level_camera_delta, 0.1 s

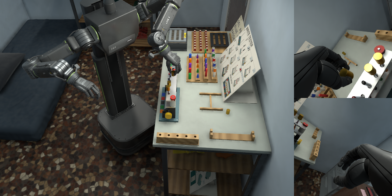R -315 899 882, 30 94 -16, 84 -34 -43, 21, tips 13 22 105, 20 56 105, 6 57 105, -8 34 55, -18 32 50. L 71 938 1069, 1 100 0, -89 1 46, 13, tips 13 -26 105, 21 -51 106, 5 -52 105, -8 -35 48, -18 -35 43. Base. Camera 1190, -5 72 69, 100 7 0

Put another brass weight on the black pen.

R500500500500500500501t500500500i500500500m500501500r500500500l499500499 L480493498500499500487t501490498i499506498m500504499r500501501l500500500 B500500500
